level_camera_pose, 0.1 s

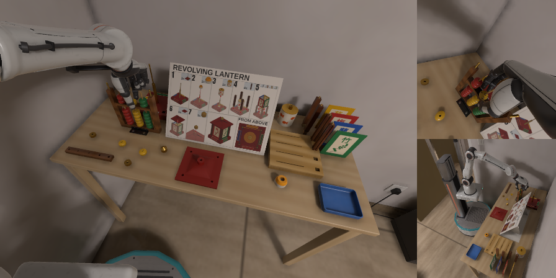R -281 463 597, 1 100 1, -22 -1 98, 36, tips 21 37 176, 34 94 178, 9 94 178, -14 57 94, -30 55 85. Camera 622, 2 75 66, 100 -3 0
R430616399501600501478499598036t500500500i500500500m500500500r500500500l500500500

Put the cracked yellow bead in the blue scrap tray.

R430616399500600500478500598018t500510500i500491500m500492500l500500499
